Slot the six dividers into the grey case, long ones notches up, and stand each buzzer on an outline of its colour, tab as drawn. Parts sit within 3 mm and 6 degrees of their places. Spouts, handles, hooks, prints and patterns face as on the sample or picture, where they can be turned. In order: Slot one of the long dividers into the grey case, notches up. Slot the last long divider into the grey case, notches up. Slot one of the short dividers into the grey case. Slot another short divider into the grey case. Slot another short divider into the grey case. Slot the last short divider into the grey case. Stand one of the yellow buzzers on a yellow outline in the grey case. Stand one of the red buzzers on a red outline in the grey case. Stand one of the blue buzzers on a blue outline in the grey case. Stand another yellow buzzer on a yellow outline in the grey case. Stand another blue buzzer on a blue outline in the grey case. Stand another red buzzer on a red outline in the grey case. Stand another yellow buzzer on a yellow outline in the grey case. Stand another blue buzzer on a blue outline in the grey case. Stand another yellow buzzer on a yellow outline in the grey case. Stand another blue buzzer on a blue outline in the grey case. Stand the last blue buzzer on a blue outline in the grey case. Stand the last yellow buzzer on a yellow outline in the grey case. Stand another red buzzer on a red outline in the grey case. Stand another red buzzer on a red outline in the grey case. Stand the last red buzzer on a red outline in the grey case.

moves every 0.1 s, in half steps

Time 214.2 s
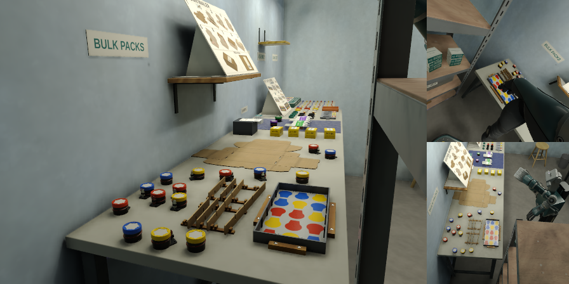C513 R629512396500600500400500496096t515488623i521606624m504606625r487607622l472604602e618451471

R502500499
hold
R499500494498496501500
R496498488496492502500
R491496482495488503500e497502508
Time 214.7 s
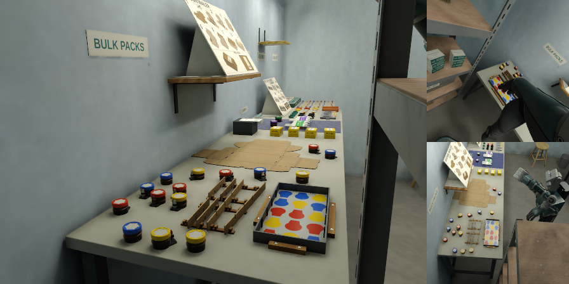C513 R628511394499600499400499492096t515488623i521606624m504606625r487607622l472604602e617452471

R486492476492482506500e499500512
R480488470489476510500e496502515
R477486464488470511500e494506519
R472482458487466513500e491508522
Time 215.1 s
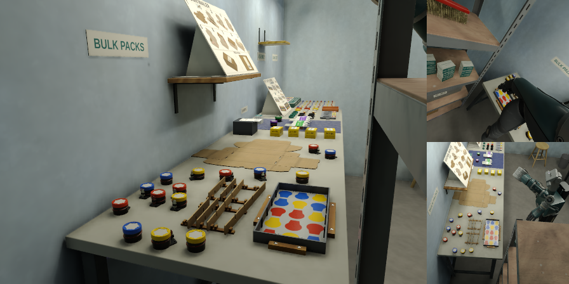C513 R623509387494599491404492474096t515488623i521606624m504606625r487607622l472604602e617452474

R468476455488460520500e492508524
R468468454486456525500e491508527
R468462454487450531500e489510530
R466456455487446540500e489512535
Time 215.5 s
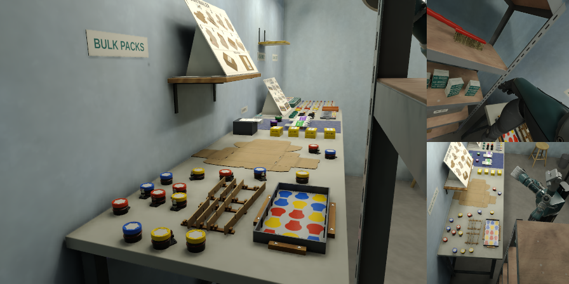C513 R615502377481596478421471445096t515488623i521606624m504606625r487607622l472604602e615454479

R468452458489444548500e489514537
R471448461492442555500e490516539
R475444468495440565500e491518540
R480444474498438575500e490520543
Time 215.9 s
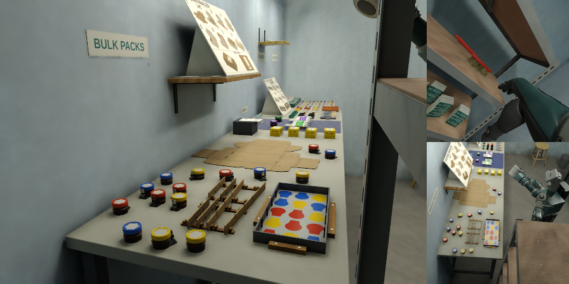C513 R609492370460584462461447425096t515488623i521606624m504606625r487607622l472604602e613456486

R485448483501438582500e489522546
R493454490506440591500e489524546
R503464496508442599500e491524545
R514474502509444606500
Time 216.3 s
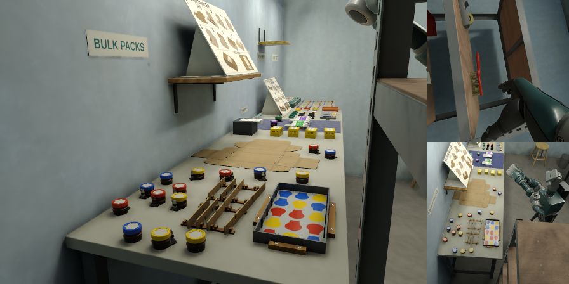C513 R606480367435545438541452422096t515488623i521606624m504606625r487607622l472604602e612460495

R521484507511444611500
R530494510513446614500
R536508513513448619500
R538522517514450621500
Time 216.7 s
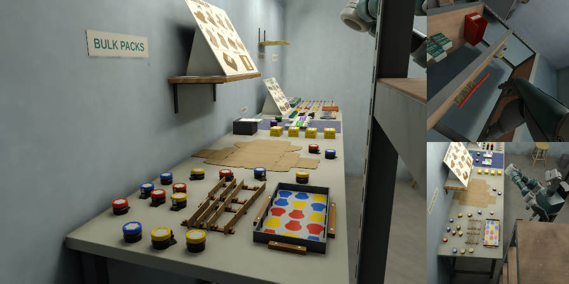C513 R613478369447498415583515447096t515488623i521606624m504606625r487607622l472604602e611464503

R534538523515450622500
R529550530517448622500
R521566537520448620500
R508578543523448616500
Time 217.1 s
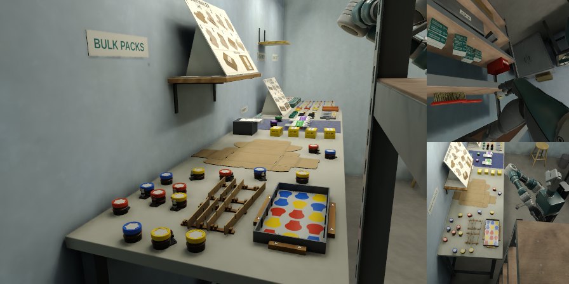C513 R619489376494482402551584481096t515488623i521606624m504606625r487607622l472604602e611468508

R498584548527448612500e499514521
R483588556531448605500e499516521
R469590563535450601500e501514520
R456588569539450595500e503512519
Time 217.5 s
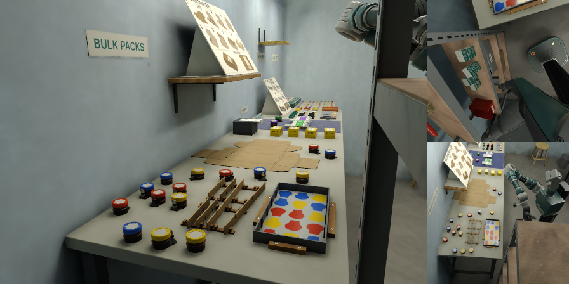C513 R616509389534515407479598508096t515488623i521606624m504606625r487607622l472604602e611471513

R448582574542452587500e505510518
R439574578544456579500e505510518
R433564581548460572500e504510516
R432550582549464565500e503510514
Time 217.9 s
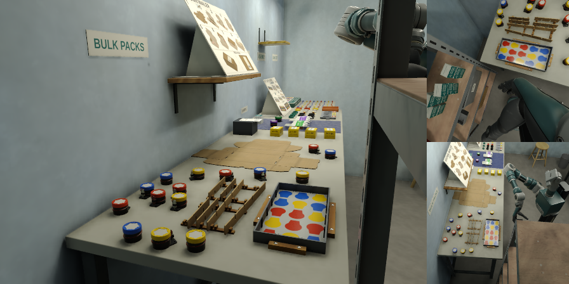C513 R602526407539563433427566520096t515488623i521606624m504606625r487607622l472604602e612473517

R431540580549468558500e503510514
R434530578549472552500e503508514
R437520575545476545500e504508512
R443510569543480536500e504506512
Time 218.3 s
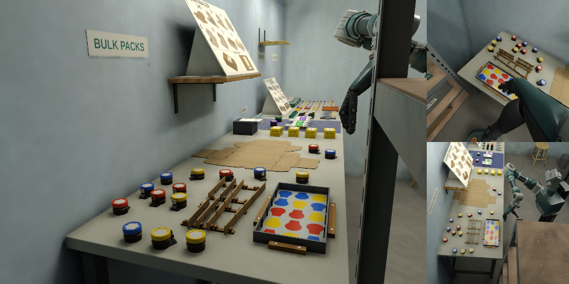C513 R587533425522591465406529519096t515488623i521606624m504606625r487607622l472604602e613475520

R449504564540484531500e503508510
R459500557536488527500e502508508
R466498548531492522500e502506508
R472496539525494519500e501504506
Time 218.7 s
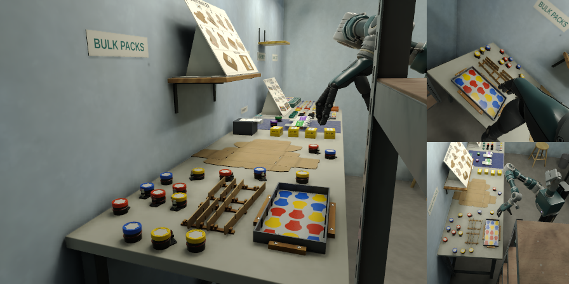C513 R578533438506599490401508515096t515488623i521606624m504606625r487607622l472604602e614477521

R480494531521496514500e501504506
R487496522516496510500e500504504
R493498513510498506500
hold
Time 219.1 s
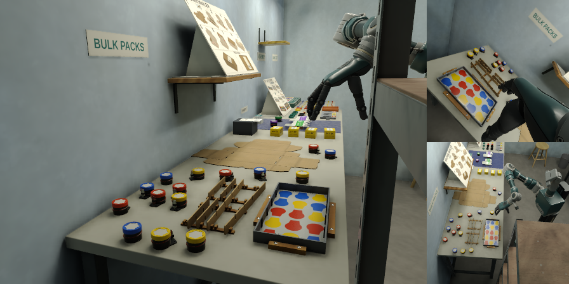C513 R574532443500600500401500513096t515488623i521606624m504606625r487607622l472604602e614477522

hold
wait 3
R504498496
hold
hold
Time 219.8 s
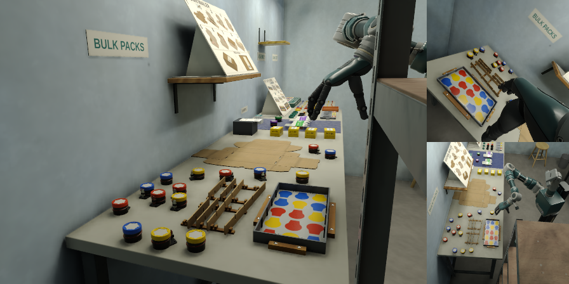C513 R575532443500600500401500513096t515488623i521606624m504606625r487607622l472604602e614477522

hold
R503496496
R503484496e501488502
R502468499e501472502
R502454499e501458502
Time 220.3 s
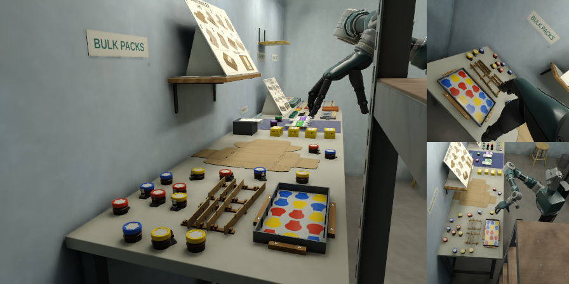C513 R575528443500600500401500513096t515488623i521606624m504606625r487607622l472604602e614474522

R504446498e501454502
R503444496e501454502
R501450497e501456502
R501464497e499460503
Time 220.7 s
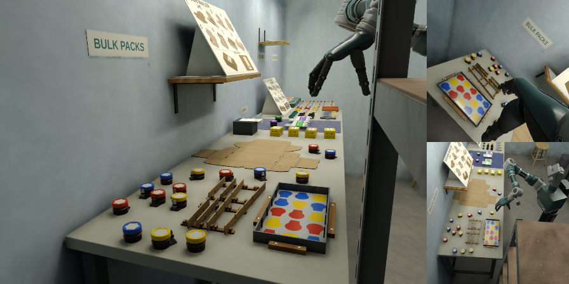C513 R575517443500600500401500513096t515488623i521606624m504606625r487607622l472604602e614464522

R504480498e498474501
R504494498
hold
hold
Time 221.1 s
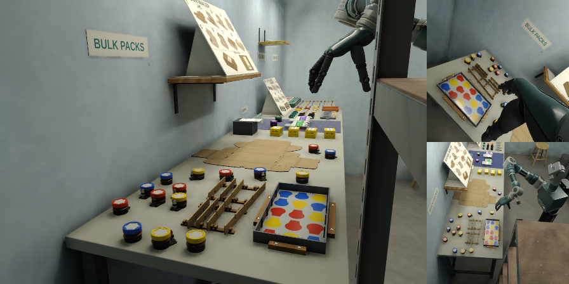C513 R575516443500600500401500513096t515488623i521606624m504606625r487607622l472604602e614460522

hold
hold
B503501499
B509502497
B518504494
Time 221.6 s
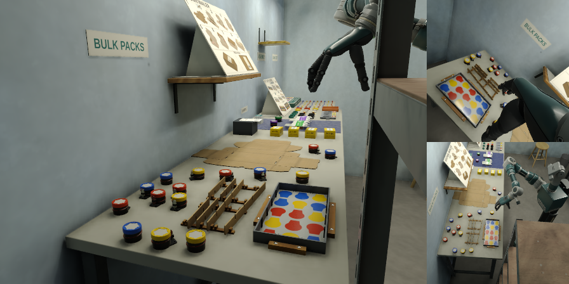C513 R573515443500600500401500514096t515488623i521606624m504606625r487607622l472604602e613460522

B526505492
B534507490
B541508488
B546509485
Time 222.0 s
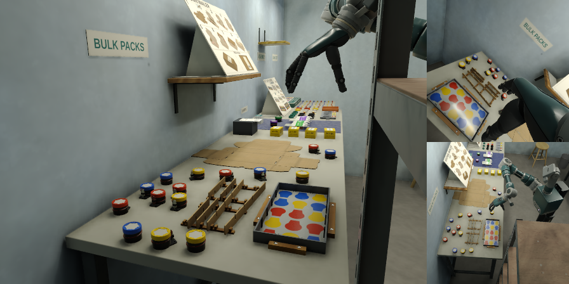C513 R558515443500600500401500517096t515488623i521606624m504606625r487607622l472604602e602460521

B550509484
B552510484
B554510483
B554511483
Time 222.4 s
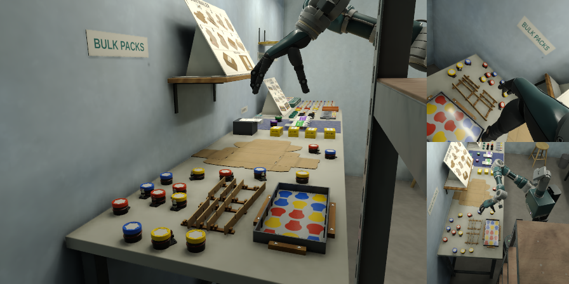C513 R537515445500600500402500522096t515488623i521606624m504606625r487607622l472604602e584460520

B552510483
B549510485
B545508486
B539508488
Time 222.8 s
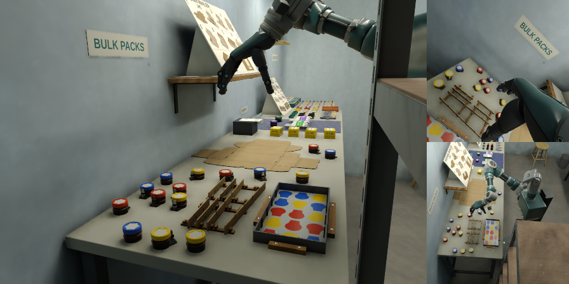C513 R517515447500600500403500526096t515488623i521606624m504606625r487607622l472604602e568460521

B533506490
B525505492
B517504494
B509502497
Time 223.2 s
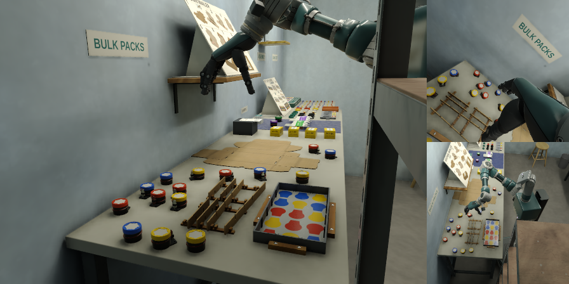C513 R508516449500600500404500528096t515488623i521606624m504606625r487607622l472604602e558460521

hold
hold
hold
hold
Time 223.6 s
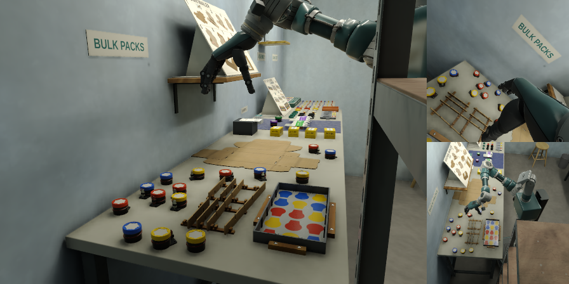C513 R508515449500600500404500528096t515488623i521606624m504606625r487607622l472604602e558460521

hold
R500500497 E502503
E513521
E528547
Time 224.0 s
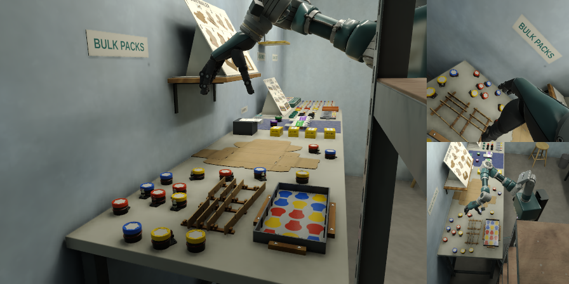C513 R507515449500600500404500528096t515488623i521606624m504606625r487607622l472604602e558460521

E541569
E543570
E531550
hold
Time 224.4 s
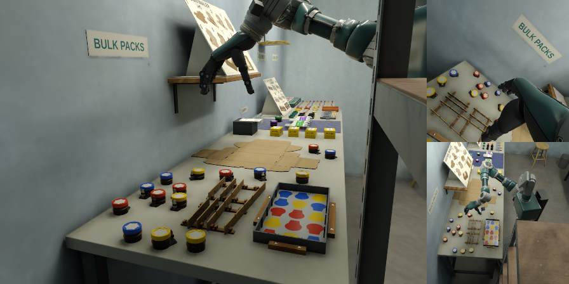C513 R507515449500600500404500528096t515488623i521606624m504606625r487607622l472604602e558460521

hold
hold
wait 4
Rr500499500
Ri501500500m501500500r500480501l501492504
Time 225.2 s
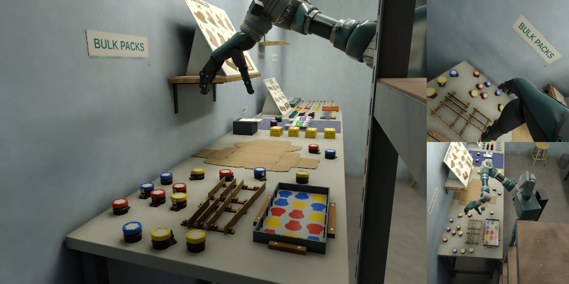C513 R507515449500600500404500528096t515488623i521606624m504606625r487607622l472604602e558460521

Ri502500500m502500500r501448487l503463506
Rr502437457l507439486
Ri502500500r502456447l507444457
Rr502484459l505472452
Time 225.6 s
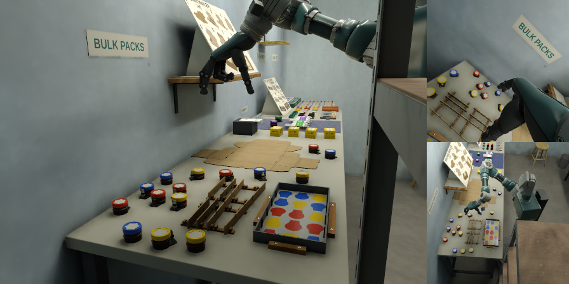C513 R507515449500600500404500528096t515488623i523605624m506606625r489540577l480538579e558460521

Rr501498486l501496471
Rr500500498l500501493
R503500497t500502501i500494501m500497500r500500497l500500497
R506504495501504502500t500508501i500489501m500492500l500500498
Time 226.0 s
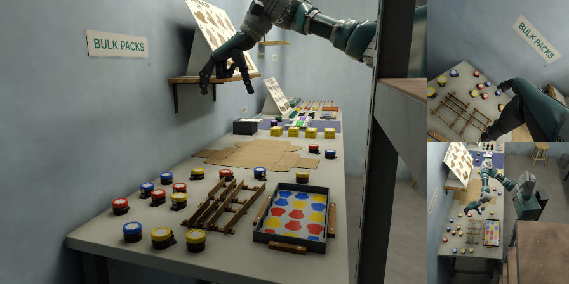C513 R507515449500600500404500529096t515489623i524602625m506605625r490540568l479539561e558460521

R514514492502510504500t500511501i500486501m500488500
R524536485503518507500t500512501i500488500m500488500
R530560480505524511500t500512500i500489500m500488500
R525578482504520509500t500512500i500489500m500488500
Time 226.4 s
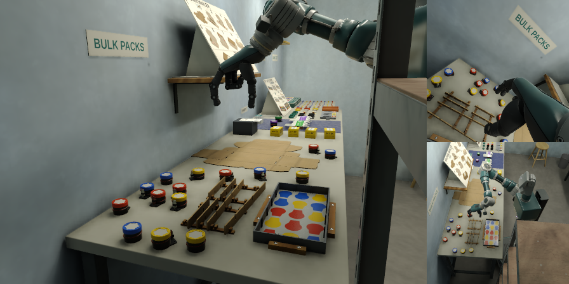C513 R512525446494600503409493541069t515504625i524586626m506590625r490540566l479539560e553461516

R517588488502512505500t500512500i500489500m500488500
R509594496t500512500i500489500m501488500
R505594498t500511500i500488500m501488500
R504592498t500510500i500488500m500488500e475548483
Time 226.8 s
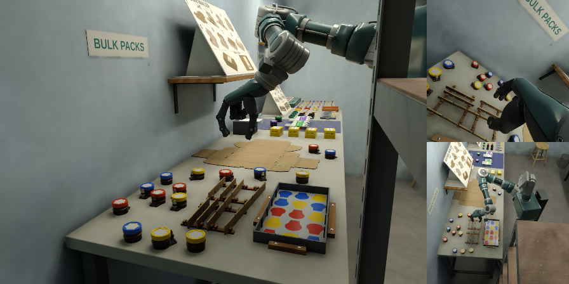C513 R513544446493600503411492544041t515518624i524572626m507575625r490540566l479539560e546470511

R501590497t500509500i500487500m500488500
R501582497t500510500i500494500m500488500
R504572498t500510500i500494500m500495500
R504548498t500506500m500495500
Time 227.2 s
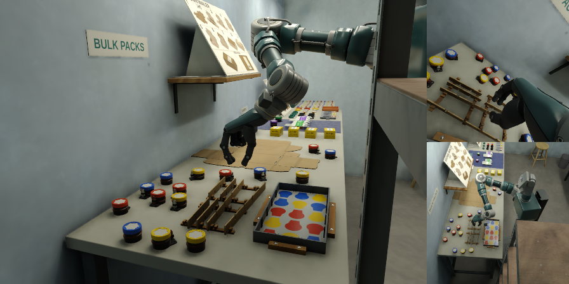C513 R513561446493600503411492544019t515529625i524562626m506563625r490540566l479539560e541480509

R502524499t501509497i499493498m500495498r500501499l500500499
R501506497t500501500i500499500m500497500r500501500l501500500
Rt500505499i500498499m500498499l500500499
Rt501514496i499494498m499494498r500500498l500501498
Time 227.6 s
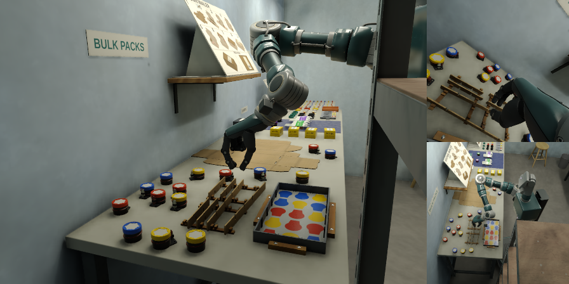C513 R513563446493600503411492544010t516534624i524558625m506559625r490541566l479539559e541482508

Rt499499500i500501500m500501500r500499500l500500501
Rt499497501i500503501m500502501l500500501
R506504495r500500501
R514514492
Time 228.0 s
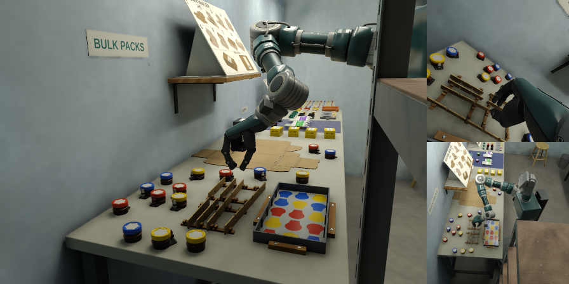C513 R513563445493600503411492544010t515534624i523559625m506560625r490540566l479539560e541482508

R528536485
R535554480501502502500
R529564482
R518560487
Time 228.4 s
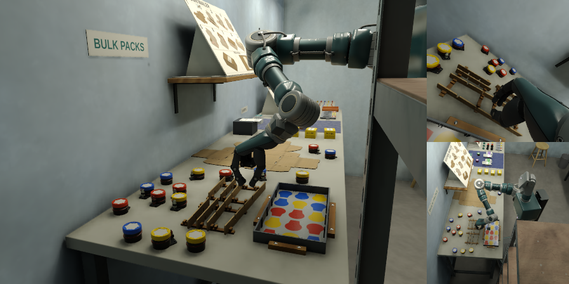C513 R519575442492600504411491545012t515534624i523560625m506560625r490540566l478539560e537490502

R509544496
R505524498
R501508497
R501502497
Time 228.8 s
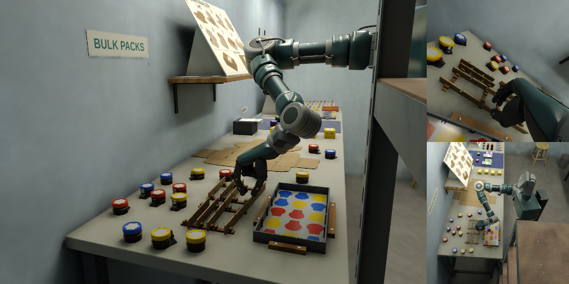C513 R520579442492600504411491545012t515534624i523560625m506560625r490540566l478539560e536495501

hold
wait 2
R501506497
R501516497
R501520497
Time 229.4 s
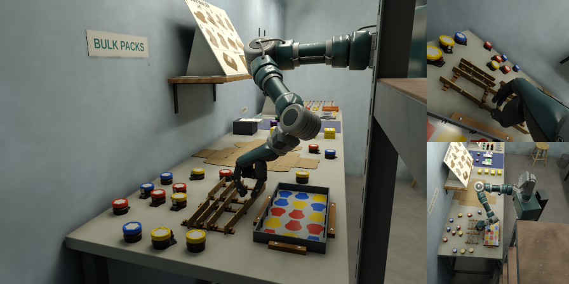C513 R520580442492600503411491545012t515534624i523560625m506560625r490540566l479539560e536496500

R502520499498500501500
R502518499
R502516499
R501512497
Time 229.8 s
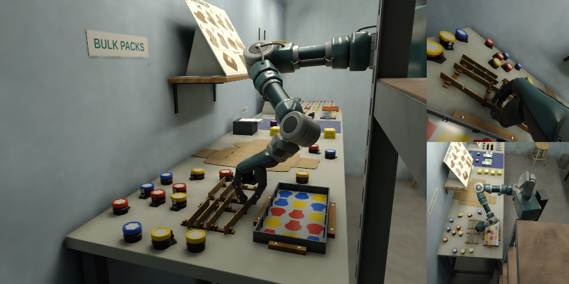C513 R520584442492600503411492545012t515534624i523560625m506560625r490540566l478539560e536498500

R501508497t500502500i500497500m500498500
Rt500504500i500495500m500495500
R502500499500498500500t500504500i500495500
Rt500504500i500495500m500495500
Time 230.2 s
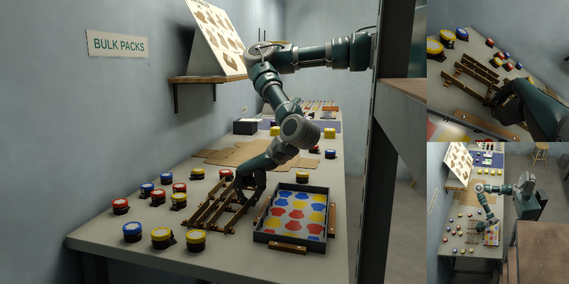C513 R520586442492600502411492545005t515537624i524556626m506556625r490540566l479539560e536499500

Rt500504500i500494500m500495500
Ri500498500m500495500
Rt500501500i500498499m500499499
Rt501506498i499495498m500497498r500500499l500500499
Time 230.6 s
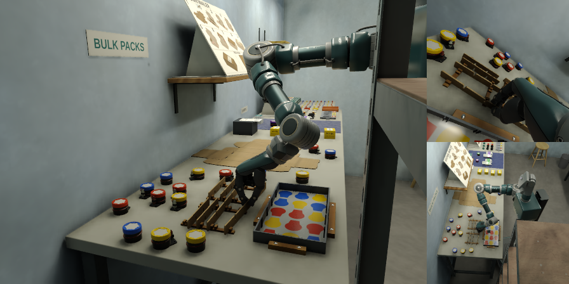C513 R519586442492600502411492544000t515538625i524554626m507553626r490540566l479539560e536499500

Rt502512495i498492497m499494496r500500497l501500497
Rt502516493i497490496m499492495
Rm499492496r500500497
R501496497i498490496r500500497l501500497
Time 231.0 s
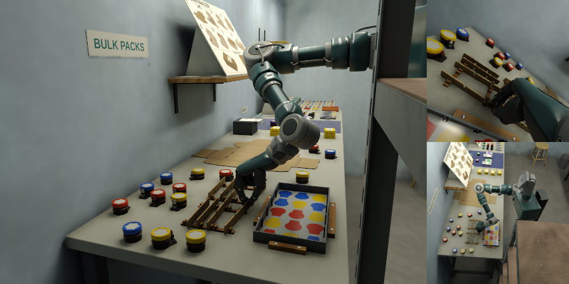C513 R519586442492600502411492544000t515540623i523553626m506553625r490540563l479539557e536499500

R503488497
R503470497r500500497
R503448497r500500497l500500498
R517442494
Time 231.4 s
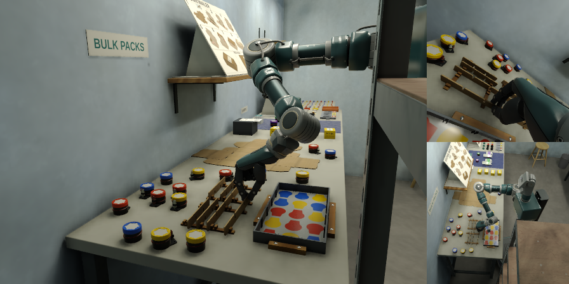C513 R519580441492600502411492544000t516540623i525553626m506553625r491540560l479539554e536495501

R542452490502496499500
R574468484502492499500t500514495m499491496r499501498l500501498
R607480474500490500500
R624492468499490498500t500502500m497478491
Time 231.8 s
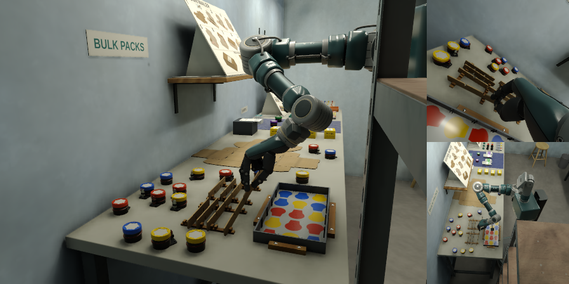C513 R527574439490599502409490541003t517554618i527560628m510583633r490540557l479540552e535494498

R614510470500490496500m495461487r500502499l500501499
R582514478
R557512485t502502499i497492497m493426494l500501499
R510512493i497492496r500501499l500501500
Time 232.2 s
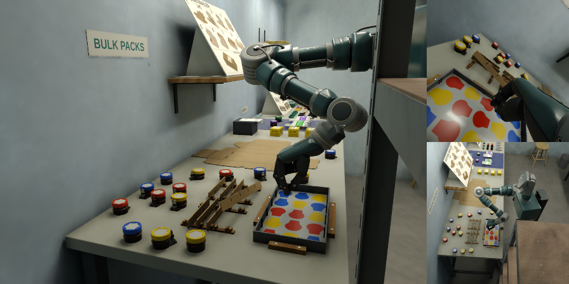C513 R545576435492600502407492536000t515550620i524551625m505553625r490542556l478541551e533501489

Rt502505498i497492497m500492496
R494504501500500500500t501498501i498496499m500495498r500501498l500501499
Rt500492502i500499500m499498499r500501499
Rr500500502l501499501
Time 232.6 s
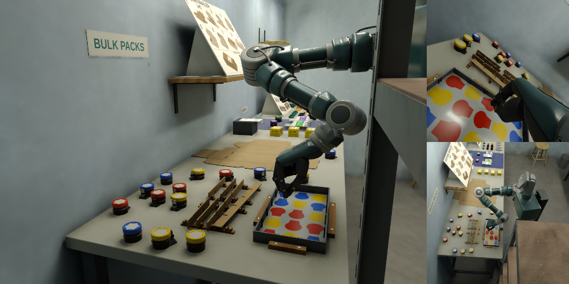C513 R543578435492600502407492536000t515548621i524552626m506553626r490543555l478542550e533501490

R501496497500504500500t500493502i500499499m499499499r500499502
R497494499500508500500t500491502i500503500m500502500r500498506l501499503
R490494502500524500500t500489503i501508501m500506501r500497505l500499505
R483496506500546500500t500491502i501508501m501507501r500498507l501498507e499514494
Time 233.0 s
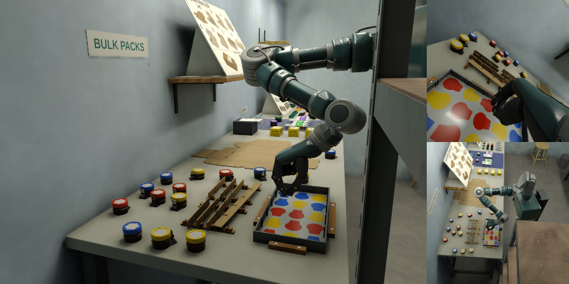C513 R542577435492600502410492544001t514539623i524554626m506555625r490541560l479541553e533502490

R477498508502564499500i500506500e493494475
R473498508502574499500m500502500r500501503l500499504e489466457
R468498508503580501500t501500500i499500499m500500499r500500502e488456464
R467498510501584502500e493464475
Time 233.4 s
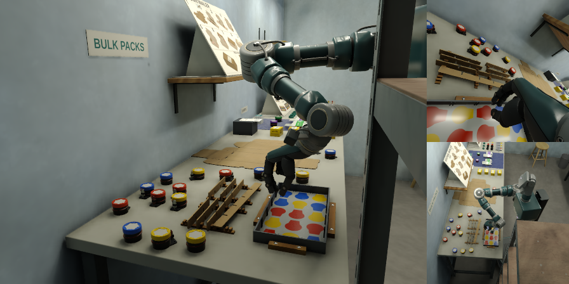C513 R537577437494600506437492578011t514534624i524560626m506560626r490540565l479539559e531498483

R468498512500584500500e498482490
R468498512500582500500e498486496
R468500512499582498500e501496506
R468500512502582499500e503514516
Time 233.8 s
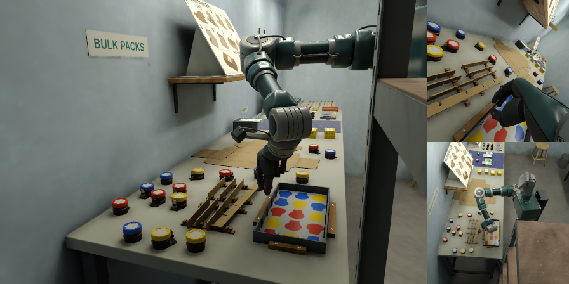C513 R530576440499600508501492600010t515534624i524559625m506559625r490540566l478539560e531495482

R469500514502582499500e504526518
R469500514500582500500e505524520
R469500514500582500500
R469500514500582500500
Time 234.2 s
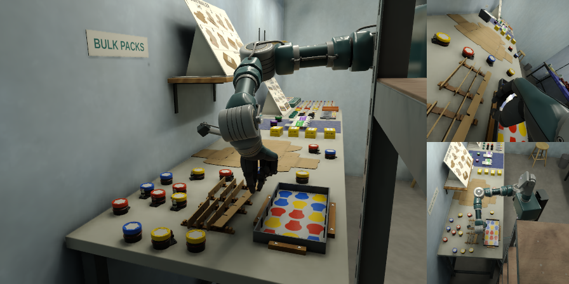C513 R523576443504600508557491582010t515534624i524559625m506559625r490540566l478539560e532499486

R468500512500582500500
R469500514500582500500e508506527
R469500514500582500500e508492527
R469498514499582503500
